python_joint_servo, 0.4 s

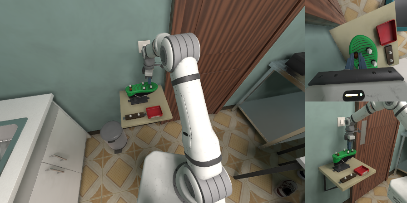R joints -26 44 80 0 56 112, 625 278 157, -1 -1 -100, -100 -8 1, 13. Torso joints 425. Camera -2 161 749, 60 9 -79, 15 -99 0
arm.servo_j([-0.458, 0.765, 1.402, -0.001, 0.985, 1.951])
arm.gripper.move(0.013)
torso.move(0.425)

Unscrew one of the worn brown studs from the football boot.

arm.servo_j([-0.458, 0.761, 1.408, 0.000, 0.981, 1.423])
arm.gripper.move(0.007)
